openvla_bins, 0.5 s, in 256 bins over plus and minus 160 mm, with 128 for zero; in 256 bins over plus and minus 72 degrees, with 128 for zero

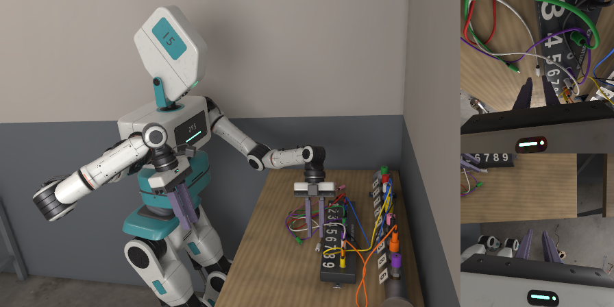R -112 187 1168, 33 91 27, -44 39 -81, 27. L 278 260 1382, 0 100 -9, 94 -4 -33, 27. Base. Camera 1659, -11 -92 -39

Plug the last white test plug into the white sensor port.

128 128 128 128 128 128 53 127 133 129 126 123 131 53 128 128 128
